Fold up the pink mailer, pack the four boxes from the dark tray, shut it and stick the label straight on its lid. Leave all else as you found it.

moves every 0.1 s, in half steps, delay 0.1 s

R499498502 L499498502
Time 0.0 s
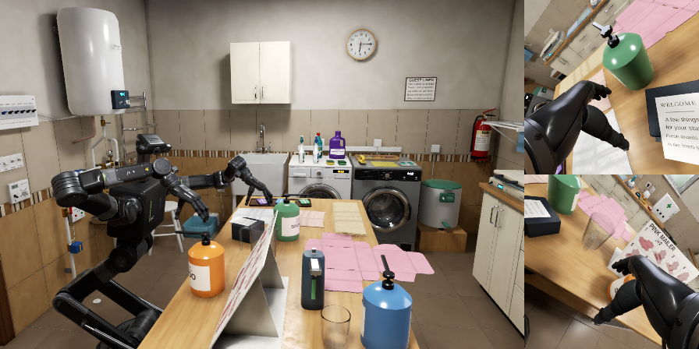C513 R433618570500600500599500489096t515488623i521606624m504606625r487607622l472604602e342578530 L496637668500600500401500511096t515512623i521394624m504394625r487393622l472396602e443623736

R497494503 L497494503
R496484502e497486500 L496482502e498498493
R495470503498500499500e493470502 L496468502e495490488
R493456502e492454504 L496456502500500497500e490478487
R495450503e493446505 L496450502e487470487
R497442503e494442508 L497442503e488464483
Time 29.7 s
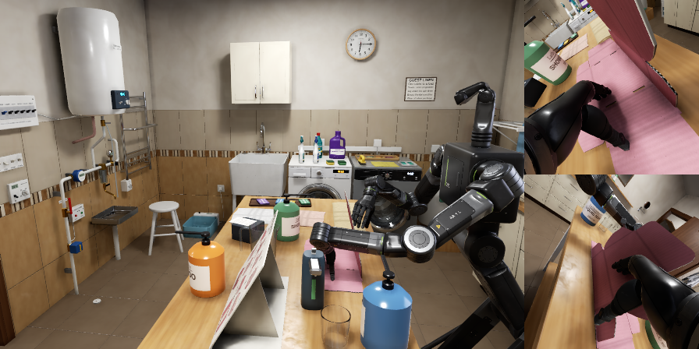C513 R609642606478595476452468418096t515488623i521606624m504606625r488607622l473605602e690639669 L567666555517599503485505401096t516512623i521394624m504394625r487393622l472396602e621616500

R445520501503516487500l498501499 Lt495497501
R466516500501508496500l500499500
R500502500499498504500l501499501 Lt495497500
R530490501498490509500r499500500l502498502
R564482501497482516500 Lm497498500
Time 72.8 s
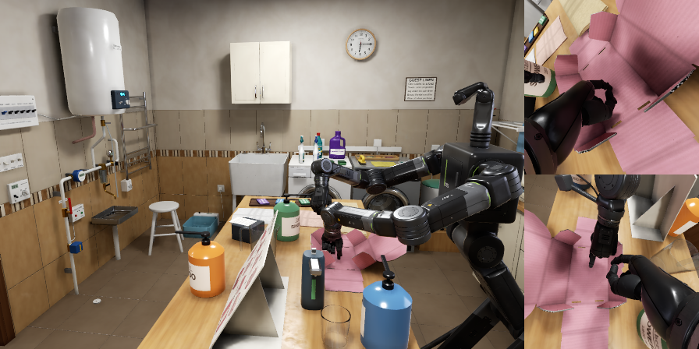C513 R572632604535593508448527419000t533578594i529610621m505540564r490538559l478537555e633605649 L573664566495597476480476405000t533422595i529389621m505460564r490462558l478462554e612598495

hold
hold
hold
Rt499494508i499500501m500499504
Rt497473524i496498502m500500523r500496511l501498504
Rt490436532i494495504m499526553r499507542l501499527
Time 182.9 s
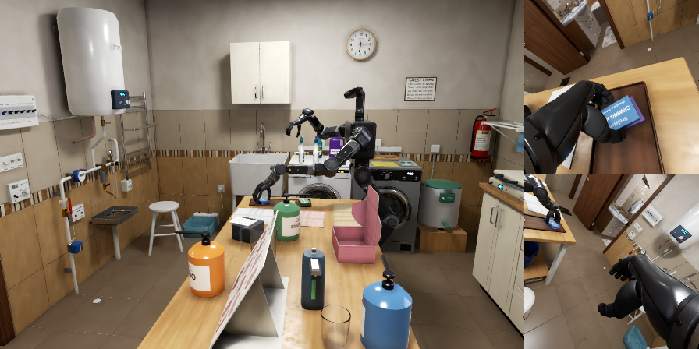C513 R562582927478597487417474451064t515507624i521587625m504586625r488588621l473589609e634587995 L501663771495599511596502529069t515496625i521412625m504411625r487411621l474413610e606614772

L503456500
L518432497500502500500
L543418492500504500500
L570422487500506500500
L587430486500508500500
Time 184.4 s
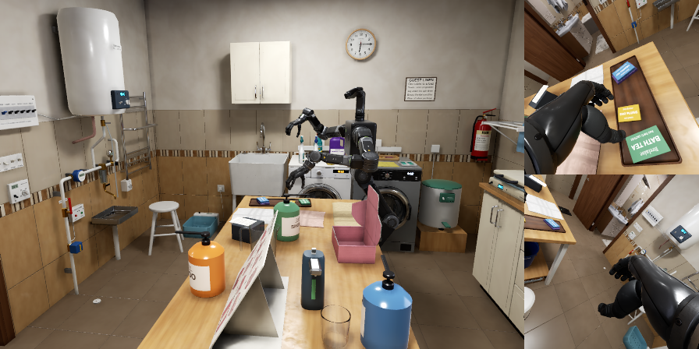C513 R562582927478597487417474451064t515507624i521587625m504586625r488588621l473589609e634587995 L554642762496599512599503514069t515495625i521412625m504411625r487411621l473411609e653599736

L573518487500506497500
L560518490500506497500
L536516494
L513510497
L500504500500500500500
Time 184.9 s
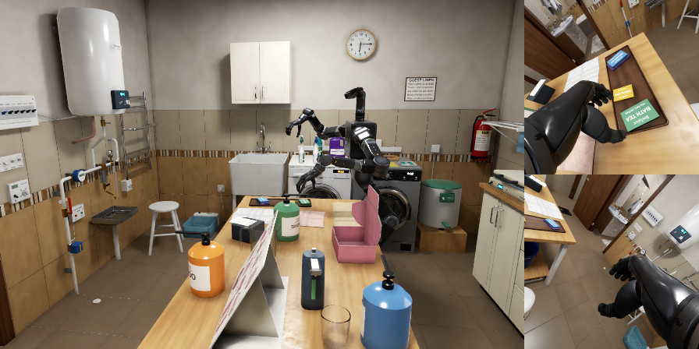C513 R563582927478597487417474451064t515507624i521587625m504586625r488588621l473589609e633587995 L568646760497599512600502509069t515495625i521412625m504411625r487411621l473411609e669606738

hold
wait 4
L499498502
hold
L499500502
hold
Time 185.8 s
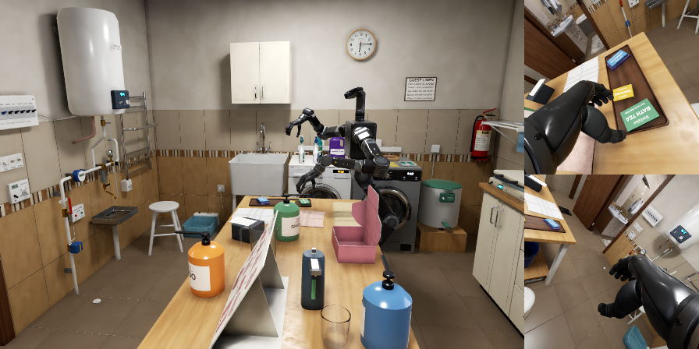C513 R562582927478597487417474451064t515507624i521587625m504586625r488588621l473589609e633587995 L568647760497599512600502510069t515495625i521412625m504411625r487411621l473411609e669606739

hold
hold
L497520523500498500500
L493544543500496500500
L491558549500496500500
L492556538
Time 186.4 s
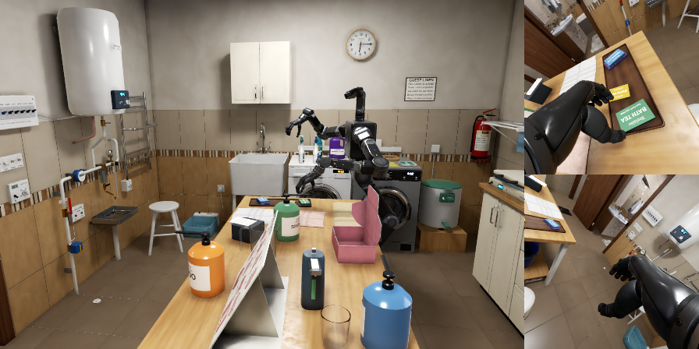C513 R562582927478597487417474451064t515507624i521587625m504586625r488588621l473589609e634587995 L567650762497599512599502510069t515495625i521412625m504411625r487411621l473411609e668608739

L497550523500498500500
L500540510
L499534502
L497528500
L497518500
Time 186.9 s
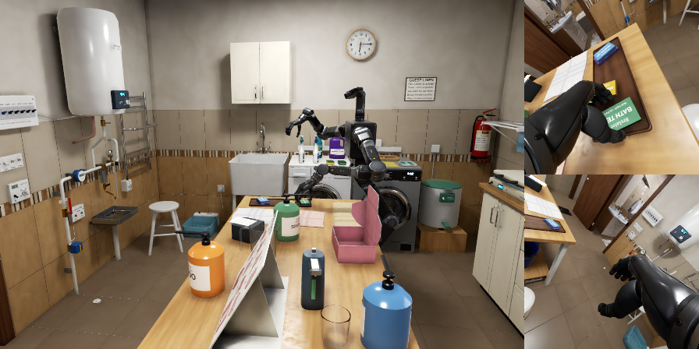C513 R562582927478597487417474451064t515507624i521587625m504586625r488588621l473589609e633587995 L566663769497599512599501512069t515495625i521412625m504411625r487411621l473411609e666614743

hold
Lt500498500
hold
hold
L500500500t500498500
L500494500t500497500
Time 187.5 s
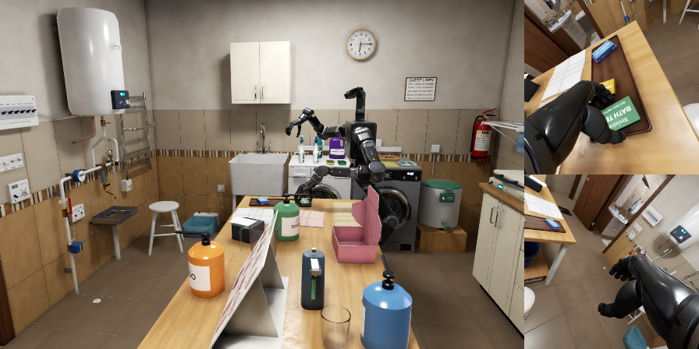C513 R563582927478597487417474451064t515507624i521587625m504586625r488588621l473589609e634587995 L565665769497599512599501512070t515496624i521412625m504411625r487411621l473411609e666615743

L494492501
L490496500
L492504501t500500501
L496510502t500501500
L499508502t500501500
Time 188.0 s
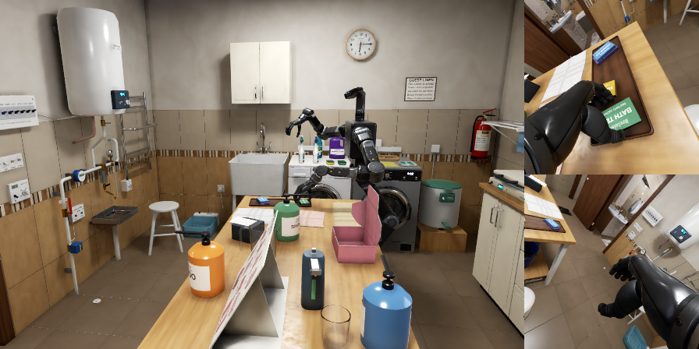C513 R562582927478597487417474451064t515507624i521587625m504586625r488588621l473589609e634587995 L564665769497599512599501512068t515494625i521412625m504411625r487411621l473411609e665615743

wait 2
Lt500502500
hold
L502500501t500495500i500505500m500505500r500505500l500504500
Ll500504500
Li500505500m500505500r500505500l499502500
Lt500496500i500505500m500505500r500505500l499498499
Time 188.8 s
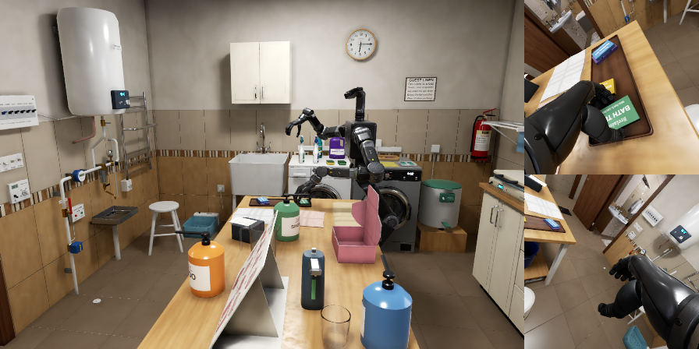C513 R562582927478597487417474451064t515507624i521587625m504586625r488588621l473589609e633587995 L564665769497599512599501512061t515491624i521415625m504414625r487415621l474416611e665616743

Lt500496500i500505500m500505500r500505500l499497498
Lt500496500i500505500m500505500r500505500l499496498
Lt500501500i500501500m500505500r500505500l499492498
Li500499500m500505500r500499500
Lt500496500i500502500m501500500r501500500
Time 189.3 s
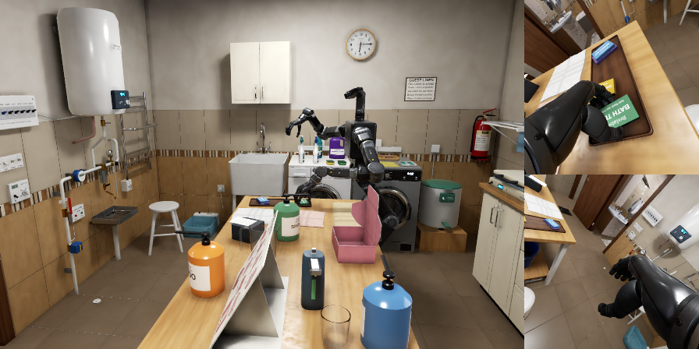C513 R562582927478597487417474451064t515507624i521587625m504586625r488588621l473589609e633587995 L564665769497599512599502512054t516489624i521420626m504420625r487421622l473416611e665616744

Lt500488499i500505499m500500499r500501500
Lt500483498i500508499m500501499
Lm500503499
L500498500t500485498i500509499m500505499r500502500
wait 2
L500466500
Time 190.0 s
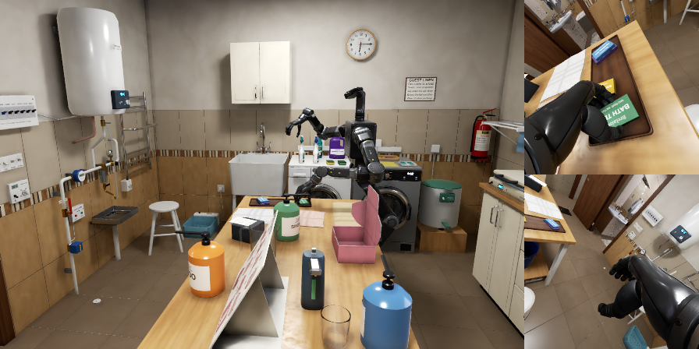C513 R562582927478597487417474451064t515507624i521587625m504586625r488588621l473589609e633587995 L564666769497599512599501512051t516487624i521421625m504420625r487420622l472410609e665616743

L497438500
L482438500
L461462504500496500500
L427478504500492500500
L398484504500492500500
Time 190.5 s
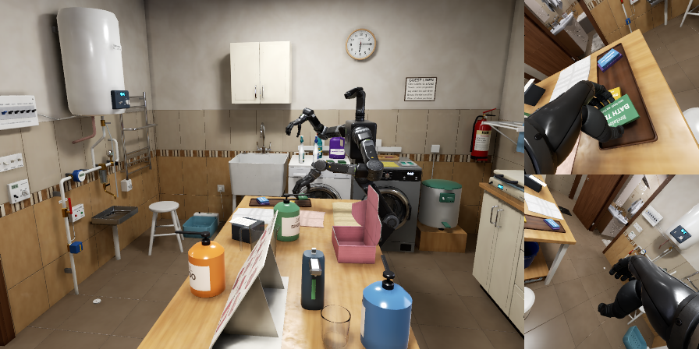C513 R562582927478597487417474451064t515507624i521587625m504586625r488588621l473589609e633587995 L562656769497599512599502512051t516487624i521421625m504420625r487420622l472410609e661612741

L380490505500490500500
L377492505500490500500
L380496507499490502500
L383496507499492502500
L384502508499490502500
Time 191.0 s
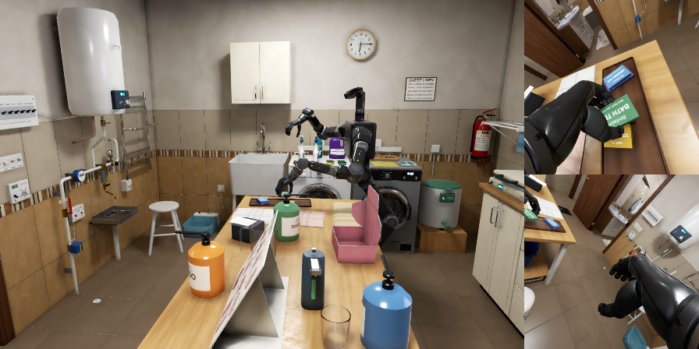C513 R562582927478597487417474451064t515507624i521587625m504586625r488588621l473589609e633587995 L532654770497599512598501521051t516487624i521421625m504420625r487420622l472410609e634619752

L387504505500490503500
L397508506500490503500
L415508505499492502500
L447512505
L476514501
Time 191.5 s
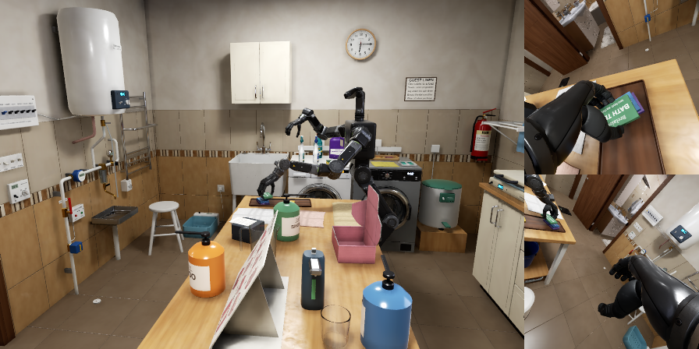C513 R562582927478597487417474451064t515507624i521587625m504586625r488588621l473589609e633587995 L505655771496599512596501528051t516487624i521421625m504421625r487420622l472410609e609616769

L494520501
L501522498
L503516500
hold
hold
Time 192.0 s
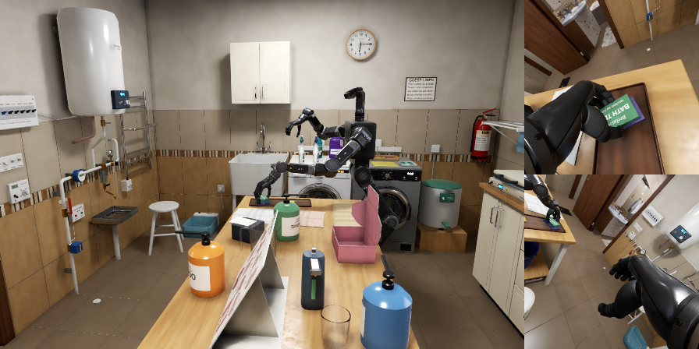C513 R562582927478597487417474451064t515507624i521587625m504586625r488588621l473589609e634587995 L502660771495599511596501529051t516487624i521421625m504421625r487420622l472410609e606615772

Lt499485498m500504500r501503499
hold
Lt500493500i500504500m500502500r500501500
Lt501500500i500500501m500500499r499500500
Lt500501500i500499500m500499500r499499500l500499500
Lt500501500i500498500m500498500r500498500l500498499
Lt500502500i500498499m500497500r500497500l500497499
Lt500502500i500497500m500497500r500496500l500496499
Lt500504500i500496500m500496500r500495500
Lt500503500i500496500
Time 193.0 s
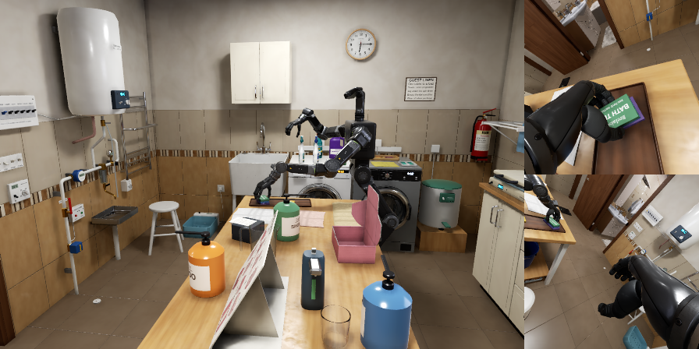C513 R562582927478597487417474451064t515507624i521587625m504586625r488588621l473589609e634587995 L502660771495599511596501529057t516490624i521418625m504417625r487417621l473408608e606616773

Ll499500500
Ll500501500
Ll500502501
Ll499500500
L503484500t499500500
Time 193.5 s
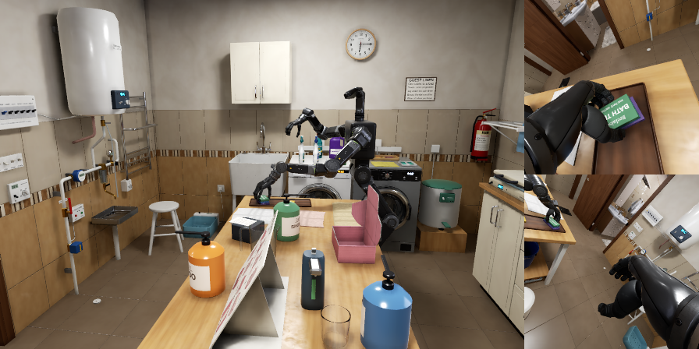C513 R562582927478597487417474451064t515507624i521587625m504586625r488588621l473589609e634587995 L502660771495599511596501529063t516493624i521414625m504415625r487414621l473411609e606616773

L507458498l499500500
L530444489500510500500l500502500
L564450475500522500500
L595466464500532500500
L610474458502536501500
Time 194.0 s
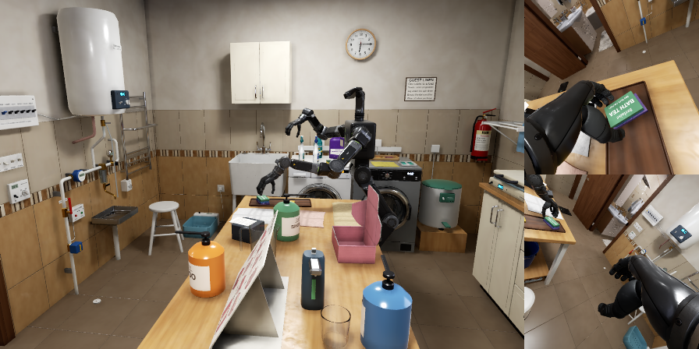C513 R562582927478597487417474451064t515507624i521587625m504586625r488588621l473589609e634587995 L510651768496599511598502520064t515493624i521414625m504415625r487414621l472412609e611615766

L612480458501538498500
L611484459501538498500
L603486463501536498500
L595488467501532498500
L569492476501524498500
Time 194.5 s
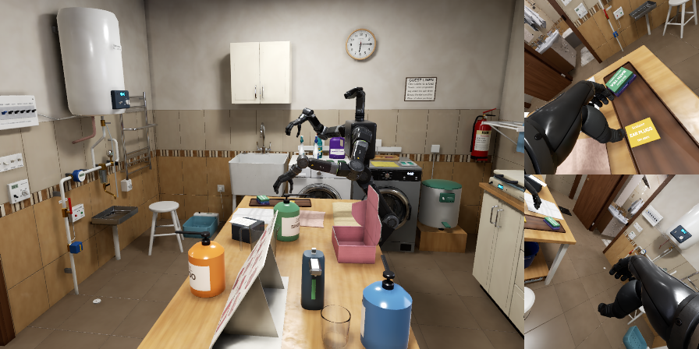C513 R562582927478597487417474451064t515507624i521587625m504586625r488588621l473589609e634587995 L534647759499599512600502492064t515493624i521414625m504415625r487414621l472412609e635613747

L536500491
L511504499
L502502501500502500500
hold
hold
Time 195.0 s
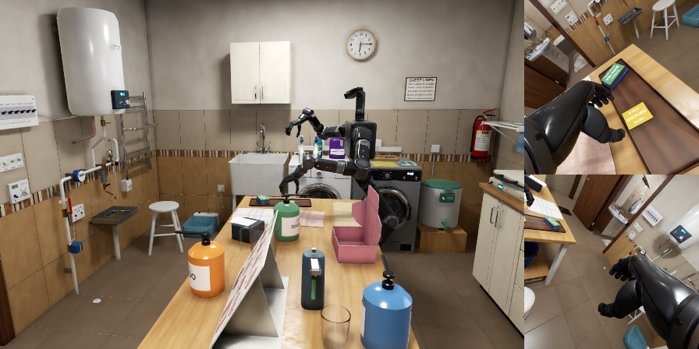C513 R562582927478597487417474451064t515507624i521587625m504586625r488588621l473589609e634587995 L543647756500599512598502481064t515493624i521414625m504415625r487414621l472412609e643610743

hold
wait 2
L504522524t500498500i500501500m500501500r500501500l500501500e506506502
L507546545
L511562550
L508558538
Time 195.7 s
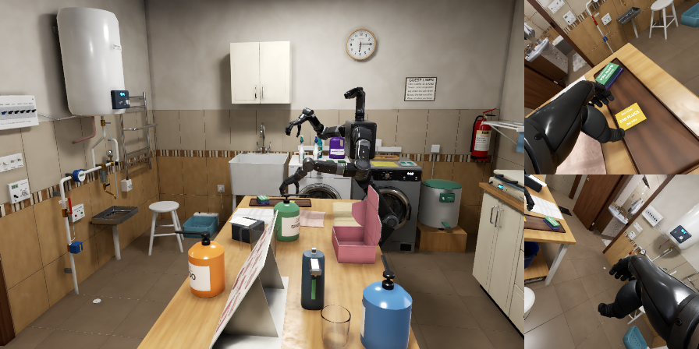C513 R562582927478597487417474451064t515507624i521587625m504586625r488588621l473589609e634587995 L544653762501599512598502481061t515491624i521415625m504415625r487414621l472413609e644611744

L503550521
L502542510
L502532501
L502524501
L500514500
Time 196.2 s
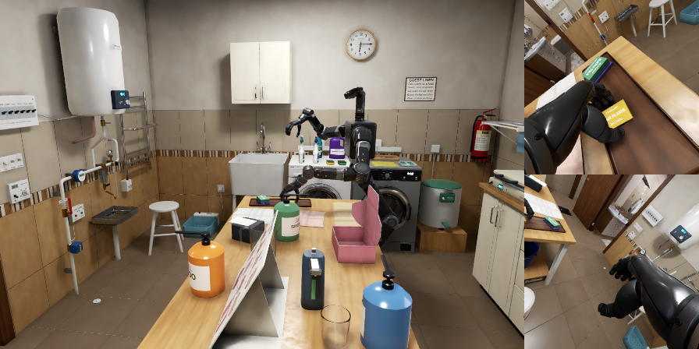C513 R562582927478597487417474451064t515507624i521587625m504586625r488588621l473589609e634587995 L544664765501599512598502481061t515491624i521415625m504415625r487415621l472413609e645617747

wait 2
Lm500499500
hold
Lt500495500i500506500m500505500r500505500l500506500
hold
Lt500495500r500505500l500506500
Lt500496500i500505500m500505500r500505500l500506500
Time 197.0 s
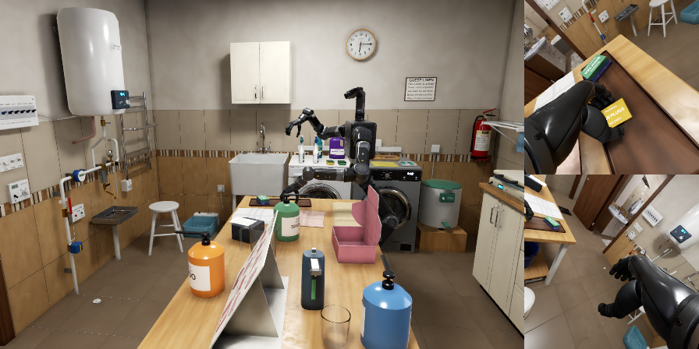C513 R562582927478597487417474451064t515507624i521587625m504586625r488588621l473589609e634587995 L544666765500599512598502481054t515488624i521419625m504419625r487418621l472418609e645618747

Lt500496500i500505500m500505500r500505500l500506500
Lt500496500i500505500r500505500l500506500
Lt500501500i500499500m500504500r500505500l500506500
Li500499500m500505500r500505500l500506500
Lm500501500r500505500l500506500
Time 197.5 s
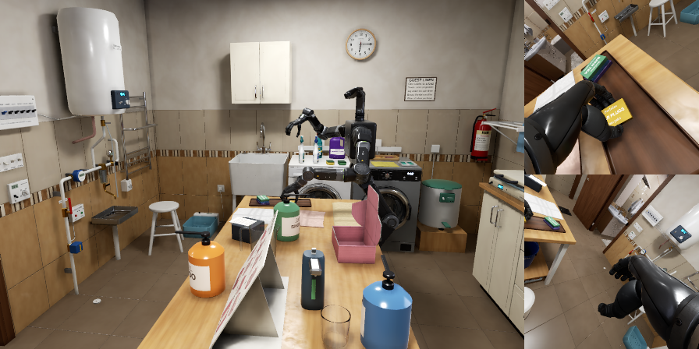C513 R562582927478597487417474451064t515507624i521587625m504586625r488588621l473589609e634587995 L544666765500599512598502481046t515485624i521424625m504424625r487425621l472426609e645618747

Lt500493499i500503500m500499500r500502500l500499500
Lt500486499i500506500m500499500
Lt501483498i500508499m500502499r500502500l500496500
L502498501m500503499
Lt500485498i499510499m500506499r501504499l500501500
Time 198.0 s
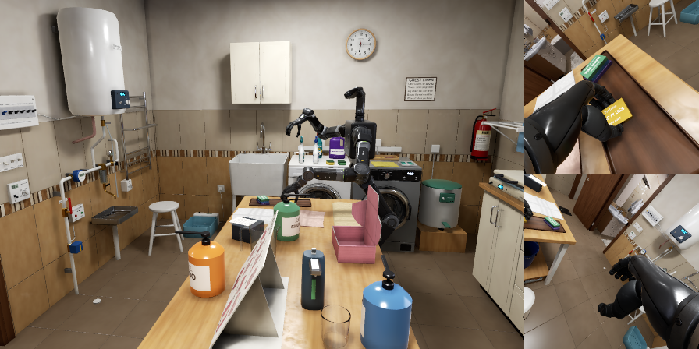C513 R562582927478597487417474451064t515507624i521587625m504586625r488588621l473589609e634587995 L544666765500599512598502481044t516483624i521424626m504425625r487427622l472428609e645618747

hold
hold
hold
L502468501
L500442500
L497430500500498500500
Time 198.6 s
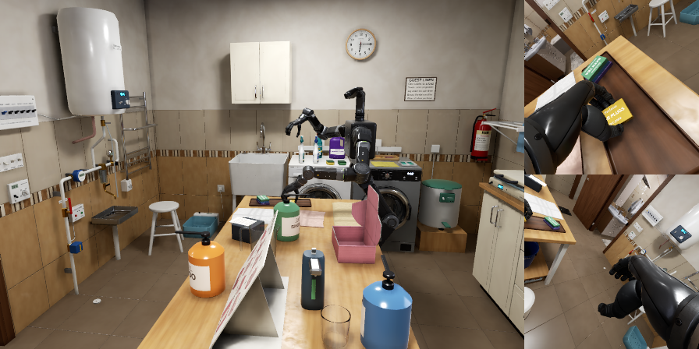C513 R562582927478597487417474451064t515507624i521587625m504586625r488588621l473589609e634587995 L544662765501599512598502481043t516484625i521425626m504426625r488428621l472429609e645617747

L489442504500496500500
L455458507500486500500
L422474513500474500500
L398484517500466500500
L391490516500464500500
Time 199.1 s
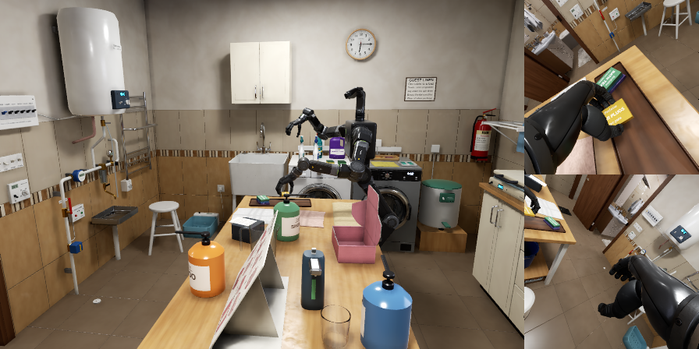C513 R562582927478597487417474451064t515507624i521587625m504586625r488588621l473589609e634587995 L534651767499599513600502493043t516484625i521425626m504426625r488428621l472429609e637615748

L391496516500464500500
L394502516499464502500
L399506516499466502500
L415508513499470502500
L446512510499480502500
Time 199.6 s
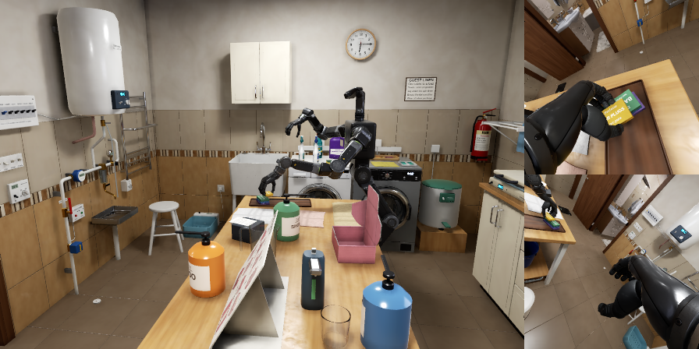C513 R562582927478597487417474451064t515507624i521587625m504586625r488588621l473589609e634587995 L507652770496599513597501523043t516484625i521425626m504426625r488428621l472429609e612616765

L473516504
L494522501t499484497i500508498m501503499r500502500
L501520498
hold
L503504500
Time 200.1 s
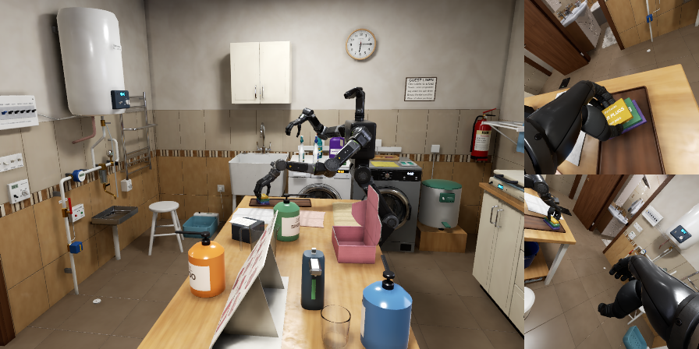C513 R562582927478597487417474451064t515507624i521587625m504586625r488588621l473589609e634587995 L501657771495599512596501529043t515483625i521425625m504426625r488427622l472429609e606614772

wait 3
Lt500492499i500504500m500502500r500502500
Lt500501500i500501500m500501500r500501500
Li500499500m500499500r500499500l500499500
Lt500501500i500498500m500498500r500498500l500498500
Lt500501500i500497500m500497500r500497500l500497500
Lt500502500i500497500m500497500r500497500l500496500
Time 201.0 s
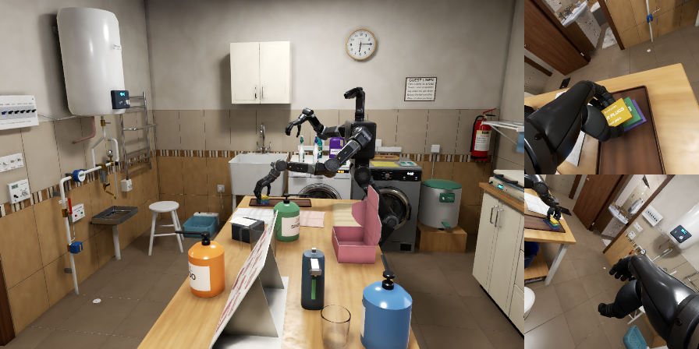C513 R562582927478597487417474451064t515507624i521587625m504586625r488588621l473589609e634587995 L501657771495599511596502529047t515486625i521423626m504424625r487426622l472427609e606615772

Lt500507500i500492500m500492500r500489500l500487500
Lt500512500i500488500m500487500r500486500l500482499
Li500489500m500488500r500486500l500484498
hold
Lm500497500
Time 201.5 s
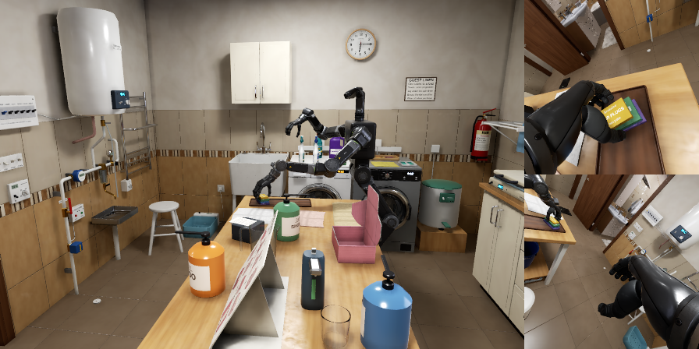C513 R562582927478597487417474451064t515507624i521587625m504586625r488588621l473589609e634587995 L501657771495599512596502529069t515496625i521411626m504412625r487411622l472409608e606615772

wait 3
L504498501
hold
hold
L503502500
L503512500
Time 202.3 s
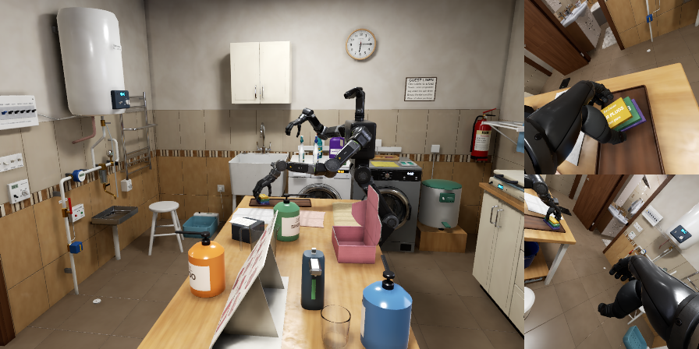C513 R562582927478597487417474451064t515507624i521587625m504586625r488588621l473589609e634587995 L502657771495599512596502529074t515498625i521409626m504409625r487408622l472406607e606615772

L503528500
L504538501
L506536502
L506526502
L504510501
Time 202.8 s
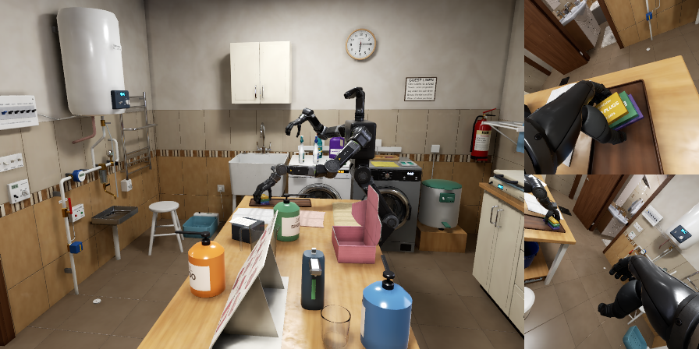C513 R562582927478597487417474451064t515507624i521587625m504586625r488588621l473589609e634587995 L502664771495599512596501529074t515498625i521409626m504409625r487408622l472406607e607617773

hold
hold
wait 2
L504498498
hold
hold
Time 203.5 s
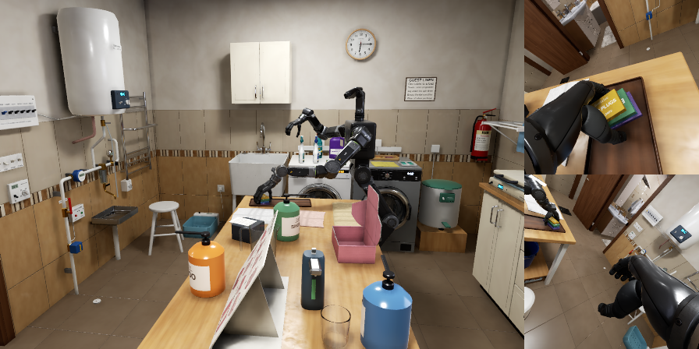C513 R562582927478597487417474451064t515507624i521587625m504586625r488588621l473589609e634587995 L503666771495599511596502529074t515498625i521409626m504409625r487408622l472406607e607618774

hold
Lt500498500i500502500m500503500r500501500l500508502
Lt500495500i500504500m500505500r500504500l500511502
Li500504500
Lt500496500i500504500m500505500r500504500l500506500
Lt500496500i500504500m500505500r500504500l500505500
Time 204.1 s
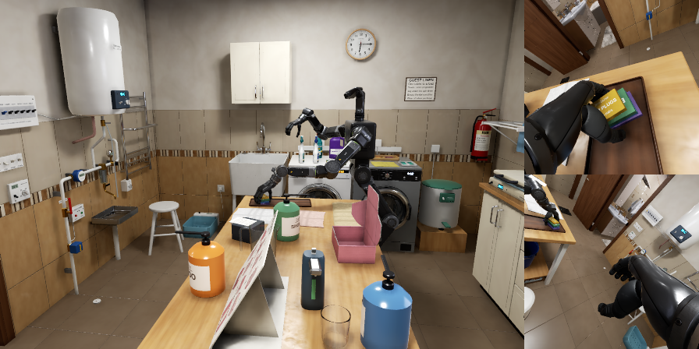C513 R562582927478597487417474451064t515507624i521587625m504586625r488588621l473589609e634587995 L503666771495599511596502529066t515494625i521413626m504413625r487412622l472417609e607618773

Lt500496500i500504500m500505500r500504500l500505500
Lt500496500i500505500m500505500r500504500l500505500
Lt500496500i500505500m500505500r500505500l500505500
Lt500496500i500505500m500505500r500505500l500505500
Lt499500500i500500499m500505500r500505500l500505500
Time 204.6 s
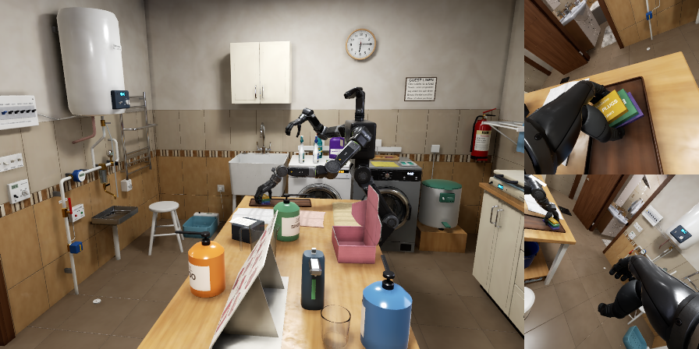C513 R562582927478597487417474451064t515507624i521587625m504586625r488588621l473589609e634587995 L503666771495599511596502529057t516490625i521418626m504418625r487417622l472424609e607618773

Lt500496500i500502500m500501500r500505500l500497500
Lt500486499i500506500m500502500
Lt501476497i500511499m500504499r500503499
Lt501475496i500511498m500505499r500503499
Lt501475496i499514498m500507499r500504499l500501500
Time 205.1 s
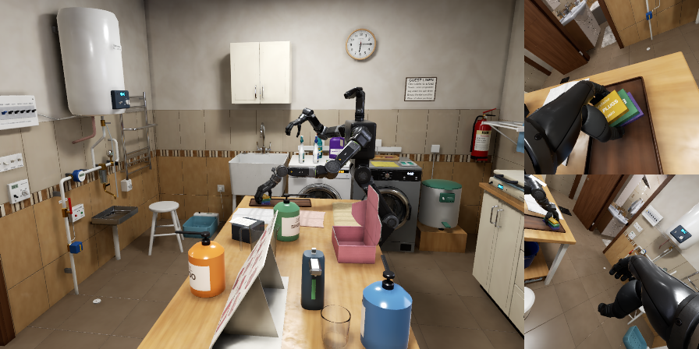C513 R562582927478597487417474451064t515507624i521587625m504586625r488588621l473589609e634587995 L503666771495599511596502529053t516488625i521420626m504420625r487421622l472423609e607618773

Lt500476496m500508499l500502500
hold
Li500514498
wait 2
L503478500
L503458500
L500436500
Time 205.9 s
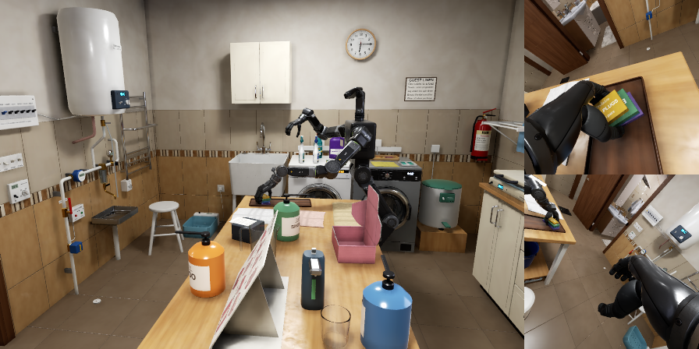C513 R562582927478597487417474451064t515507624i521587625m504586625r488588621l473589609e634587995 L503665771495599511596501529052t516487625i521421625m504421625r487421622l472424609e608618773

L503426503
L508418512500506500500
L515412526500512500500
L524408546500522500500
L533406561500530500500
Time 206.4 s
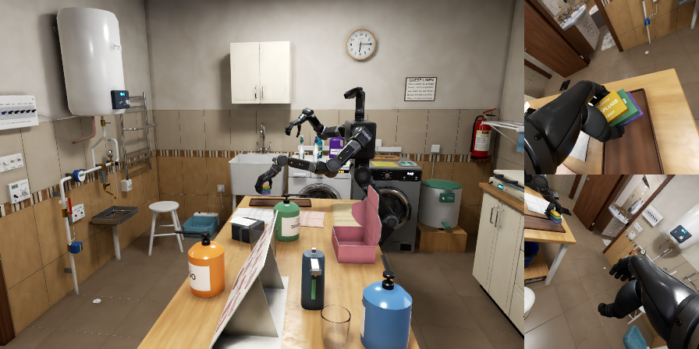C513 R562582927478597487417474451064t515507624i521587625m504586625r488588621l473589609e634587995 L504647773495599511597502526052t516487625i521421625m504421625r487421622l472424609e607614769

L539410569500536500500
L541412576501538498500t499476495
L543416580501538498500
L543416580501540498500
L545420581500542500500e482474500
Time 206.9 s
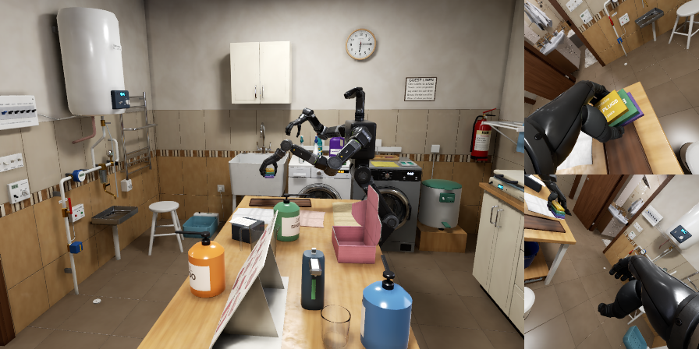C513 R562582927478597487417474451064t515507624i521587625m504586625r488588621l473589609e634587995 L512627789498599512600502500052t516487624i521421625m504421625r487421622l472424609e607610767

L544420582500542500500
L545422584501540498500
L545422584501540498500
L545422584501542498500
L545422584501542498500
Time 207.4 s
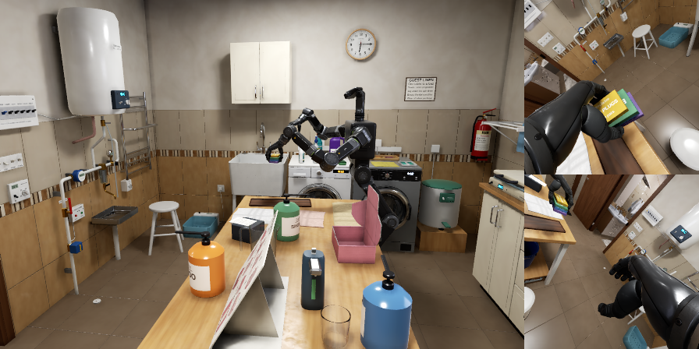C513 R562582927478597487417474451064t515507624i521587625m504586625r488588621l473589609e634587995 L524606811503599512593502463052t515488624i521421625m504421625r487421622l472424609e602604769

L542426578501538498500
L538432570500534500500
L526454544500522500500
hold
L503496500501502498500
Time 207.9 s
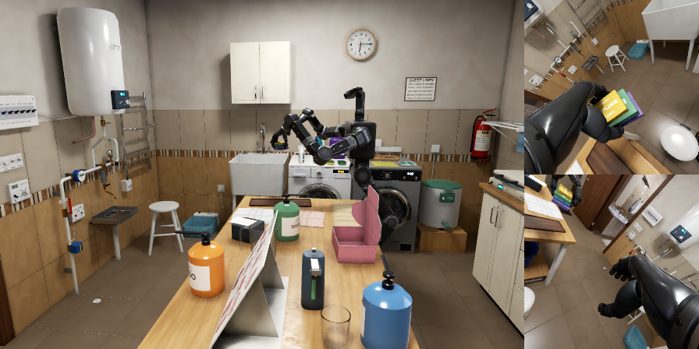C513 R562582928478597487417474451064t515507624i521587625m504586625r488588621l473589609e634587995 L533590829506599510578501437052t515488624i521421625m504421625r487421622l472424609e593597777

hold
hold
L504498498502500501500
B499500500
B497501500
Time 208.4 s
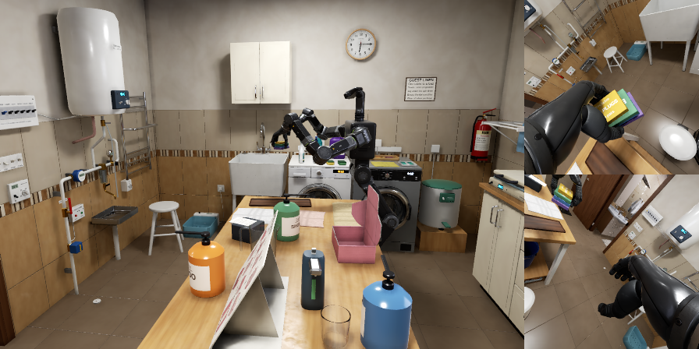C513 R562582927478597487417474451064t515507624i521587625m504586625r488588621l473589609e634587995 L533590829507599511577502436052t515488624i521421625m504421625r487421622l472424609e593596777

B495501500
B494502500
B493502500
L501498498 B492502500
B491502500
